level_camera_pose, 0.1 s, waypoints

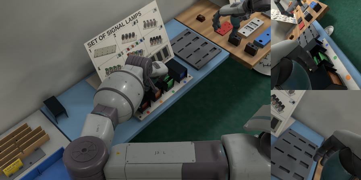R 416 1012 1165, 0 100 0, -70 0 72, 62, tips 22 17 153, 30 99 154, 6 99 155. L 75 1078 896, -15 97 18, -72 2 -70, 49, tips 21 -23 153, 30 -92 154, 6 -93 154. Base. Camera 1173, 0 78 62, 100 0 0
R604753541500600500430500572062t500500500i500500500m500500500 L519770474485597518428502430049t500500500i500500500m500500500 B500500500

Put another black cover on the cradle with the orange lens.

R604753541500600500431500572061i500499500 L519772474486598517428502430035t501484497i499510498m500505498
